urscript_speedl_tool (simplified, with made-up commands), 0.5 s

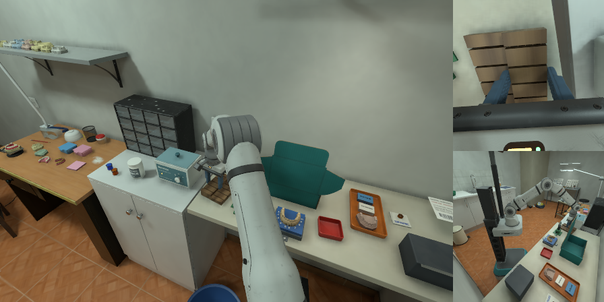R -54 657 710, 0 100 -1, -83 1 56, 55. Base. Camera 692, 0 56 83, 100 0 0

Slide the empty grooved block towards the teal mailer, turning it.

speedl(in_tool([-0.078, 0.003, 0.001, 0.00, 0.00, -0.53]), a=5)
rq_move(146)
set_base([0.000, 0.000, 0.000])
